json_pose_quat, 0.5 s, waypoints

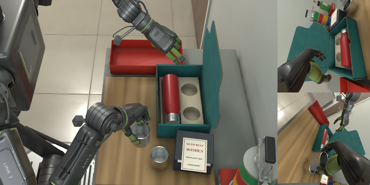R 433 -182 164, 42 -10 -90, 24 97 1, 50, tips 15 12 125, 24 77 125, 6 77 125, -9 40 58, -21 40 52. L 542 134 172, 50 24 -83, -59 80 -13, 58, tips 15 -10 125, 24 -83 125, 6 -83 126, -10 -39 65, -22 -39 59. Camera 440 -790 1086, -1 63 -77, 100 2 0
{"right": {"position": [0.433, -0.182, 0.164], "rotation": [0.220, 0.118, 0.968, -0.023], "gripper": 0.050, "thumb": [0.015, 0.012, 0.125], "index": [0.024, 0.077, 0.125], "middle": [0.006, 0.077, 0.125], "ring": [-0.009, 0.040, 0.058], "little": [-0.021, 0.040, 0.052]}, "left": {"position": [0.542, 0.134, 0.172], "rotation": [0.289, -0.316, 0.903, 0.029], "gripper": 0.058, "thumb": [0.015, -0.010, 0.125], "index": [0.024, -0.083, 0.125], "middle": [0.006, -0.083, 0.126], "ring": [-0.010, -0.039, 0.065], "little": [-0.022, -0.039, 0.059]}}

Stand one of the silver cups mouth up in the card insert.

{"right": {"position": [0.482, -0.101, 0.174], "rotation": [0.222, 0.081, 0.971, -0.021], "gripper": 0.035, "thumb": [0.017, 0.037, 0.119], "index": [0.022, 0.062, 0.123], "middle": [0.006, 0.065, 0.122], "ring": [-0.010, 0.043, 0.056], "little": [-0.021, 0.041, 0.052]}, "left": {"position": [0.581, 0.205, 0.182], "rotation": [0.367, -0.081, 0.926, -0.018], "gripper": 0.059, "index": [0.024, -0.082, 0.125], "ring": [-0.010, -0.040, 0.066]}}
